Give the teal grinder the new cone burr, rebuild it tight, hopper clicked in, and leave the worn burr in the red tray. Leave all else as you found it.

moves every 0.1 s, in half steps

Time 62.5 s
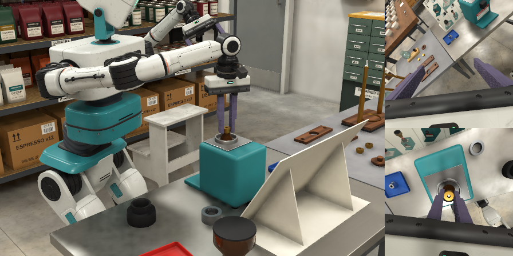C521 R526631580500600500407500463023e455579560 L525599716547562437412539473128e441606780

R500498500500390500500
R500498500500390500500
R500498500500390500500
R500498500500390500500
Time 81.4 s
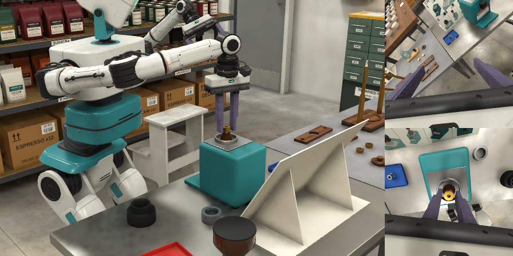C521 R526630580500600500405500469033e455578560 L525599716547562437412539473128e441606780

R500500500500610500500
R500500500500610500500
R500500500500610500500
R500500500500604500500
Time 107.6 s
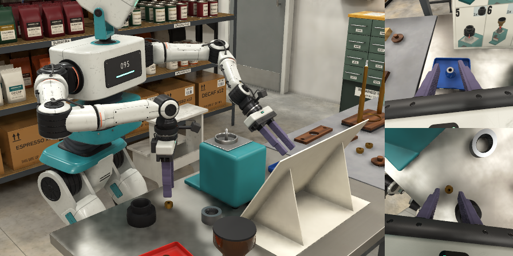C521 R481669556500600500493500400048e413600525 L585666616561562451438500422048e527597719

L524556481
L514548490
L505534498
L500516500
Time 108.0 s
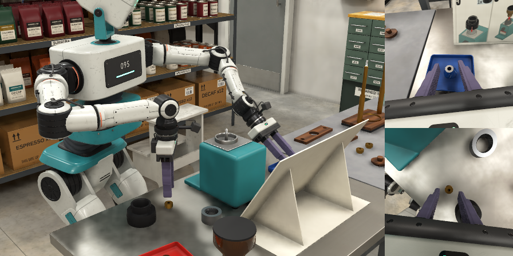C521 R481669556500600500493500400048e413600525 L587675614561562451438500422048e528603714

hold
L500500500
L500500500500500500460
L500500500500500500460
L500500500500500500460
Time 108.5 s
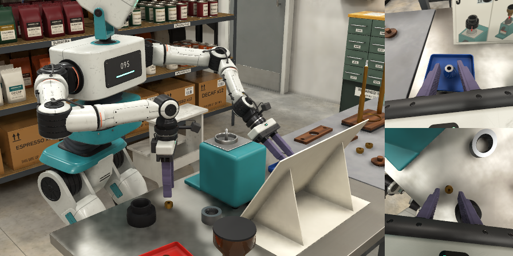C521 R481669556500600500493500400048e413600525 L587675614561562451438500422033e528603714

L500500500500500500460
L500500500500500500478
hold
L501498503
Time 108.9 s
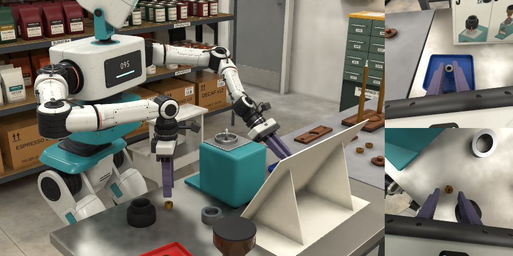C521 R481669556500600500493500400048e413600525 L587675614561562451438500422021e528603714

L501482503
L500460500
L501450498
L498456499
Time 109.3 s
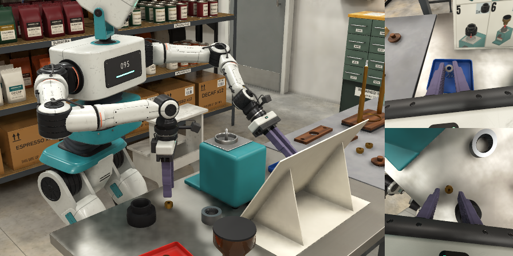C521 R481669556500600500493500400048e413600525 L587667614561562451438500422021e528599715

L500476500
hold
L500498500
hold
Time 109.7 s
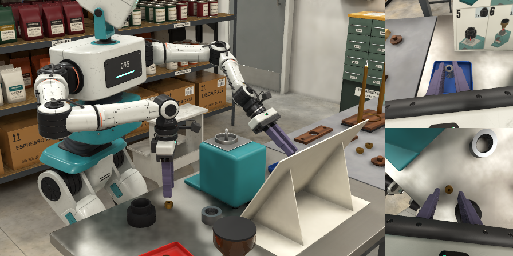C521 R481669556500600500493500400048e413600525 L587665614561562451438500422021e528598716

L500494500
L497476497500504500500
L490452492500510500500
L473430481500516500500e497452514
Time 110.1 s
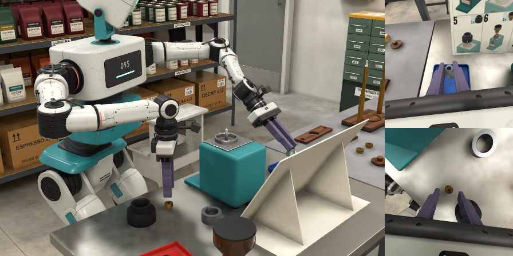C521 R481669556500600500493500400048e413600525 L586658613559562448434500425021e528594717

L453418470500520500500e496446511
L437420462500520500500e496450500
L428430459502520501500
L424432453500522500500
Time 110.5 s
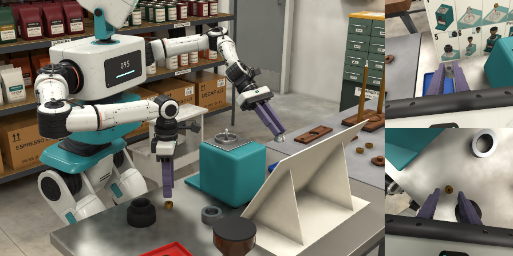C521 R481669556500600500493500400048e413600525 L572641604550562440423500436021e527584718

L421434449500522500500
L418438451500522500500
L416442450500522500500
L416444450500522500500
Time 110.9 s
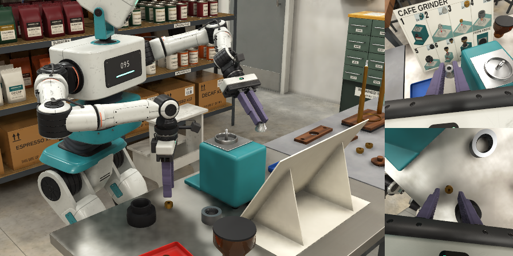C521 R481669556500600500493500400048e413600525 L553628593539562432413500450021e526576714

L414446449500522500500
L414448449498522499500
L414454449499522502500e492468465
L419468453499520502500
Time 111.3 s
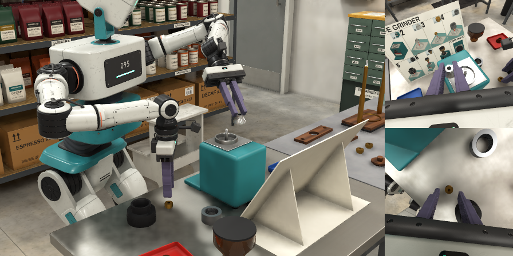C521 R481669556500600500493500400048e413600525 L534617582528562427406500465021e525569707

L432484460500516500500
L458506476498510499500
L483520489498506499500
L496518499
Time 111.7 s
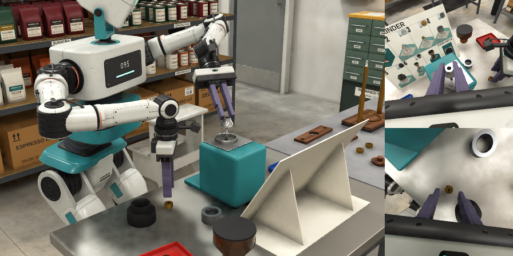C521 R481669556500600500493500400048e413600525 L526619578523562425404500471021e524569702

L500506500
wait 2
L500500500
L500504500
L500508500
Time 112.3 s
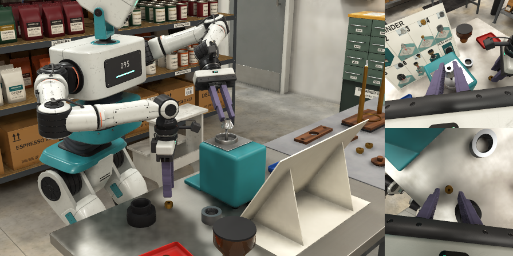C521 R481669556500600500493500400048e413600525 L527620578523562425404500471021e525569702

L499510502
L499510502
L500510500
L500510500
